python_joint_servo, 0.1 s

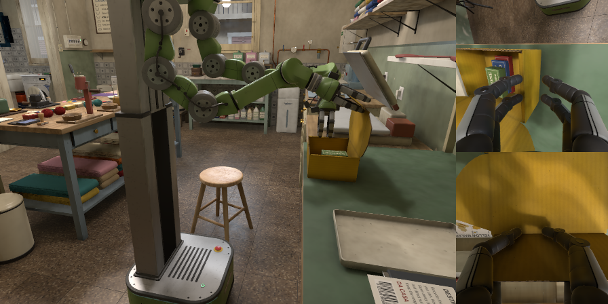R joints -19 -8 47 78 -7 -61 -52, 691 -71 1061, 93 -1 -37, 1 100 -1, 32, tips 18 -24 146, 18 24 147, -18 24 146, -18 -24 146. L joints 0 16 52 28 66 -118 -49, 604 89 905, -1 -44 -90, 2 90 -44, 31, tips 19 24 147, 18 -24 147, -18 -24 146, -18 24 147. Torso joints 739. Base. Camera 494 -1072 1218, -23 92 -33, 97 24 0
right.servo_j([-0.331, -0.142, 0.817, 1.367, -0.116, -1.072, -0.901])
right.gripper.move(0.032)
right.move_thumb(0.018, -0.024, 0.146)
right.move_index(0.018, 0.024, 0.147)
right.move_middle(-0.018, 0.024, 0.146)
right.move_ring(-0.018, -0.024, 0.146)
left.servo_j([0.004, 0.283, 0.914, 0.481, 1.153, -2.058, -0.852])
left.gripper.move(0.031)
left.move_thumb(0.019, 0.024, 0.147)
left.move_index(0.018, -0.024, 0.147)
left.move_middle(-0.018, -0.024, 0.146)
left.move_ring(-0.018, 0.024, 0.147)
torso.move(0.739)
base.move(0.000, 0.000, 0.000)

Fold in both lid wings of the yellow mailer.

right.servo_j([-0.322, -0.106, 0.894, 1.311, 0.036, -1.298, -0.891])
right.gripper.move(0.033)
right.move_thumb(0.018, -0.024, 0.147)
right.move_index(0.018, 0.025, 0.147)
left.servo_j([0.003, 0.282, 0.911, 0.481, 1.148, -2.057, -0.853])
left.gripper.move(0.030)
left.move_index(0.018, -0.023, 0.147)
left.move_middle(-0.018, -0.023, 0.146)
left.move_ring(-0.018, 0.023, 0.147)
